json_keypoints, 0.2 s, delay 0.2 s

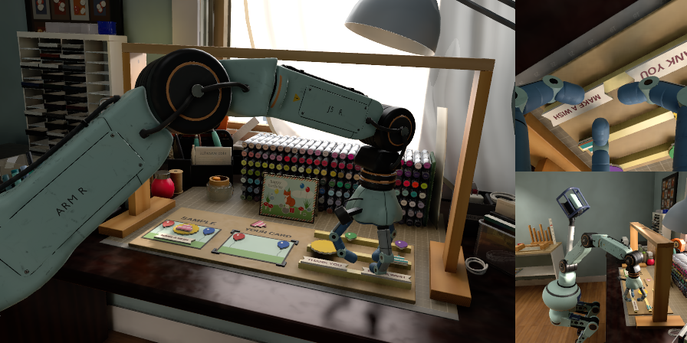R 465 -404 39, -1 0 -100, 87 50 -1, 36, tips 0 -26 132, 23 13 133, -23 13 133. Base. Camera -275 -432 408, 91 30 -28, 32 -95 4
{"arm": {"points": [465.8, -404.4, 158.7, 440.7, -418.6, 38.9, 489.4, -390.4, 38.6], "thumb": [0.0, -26.1, 132.4], "index": [22.6, 12.8, 132.6], "middle": [-23.1, 12.7, 132.7]}, "base": [0.0, 0.0, 0.000]}

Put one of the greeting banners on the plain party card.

{"arm": {"points": [465.7, -404.6, 153.9, 440.6, -419.1, 34.1, 489.3, -391.0, 33.7], "thumb": [0.0, -26.0, 132.4], "index": [22.9, 12.7, 132.5], "middle": [-22.6, 12.3, 132.6]}, "base": [0.1, 0.0, 0.000]}
